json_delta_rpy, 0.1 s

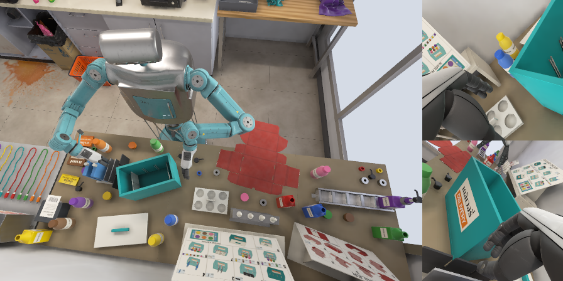R 444 -229 207, 4 12 -99, 34 93 13, 17, tips 15 31 124, 21 63 125, 4 62 125. L 420 220 237, 0 0 -100, -100 0 0, 96, tips 15 12 123, 21 -106 124, 4 -106 125. Base. Camera 661 376 1205, -38 -5 -93, -12 99 -1

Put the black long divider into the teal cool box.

{"right": {"position": {"x": 4.3, "y": 6.4, "z": -13.5}, "rotation": {"roll": 0.5, "pitch": 0.0, "yaw": 4.0}}}
